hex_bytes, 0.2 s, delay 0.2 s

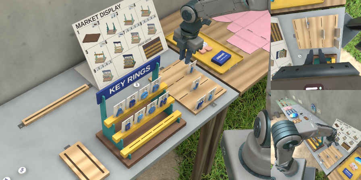R 193 911 1071, -3 100 3, 66 4 -75, 18. Base. Camera 1895, 0 71 70, 100 0 0

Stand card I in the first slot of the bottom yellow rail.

9BE768933800800800D58800800800
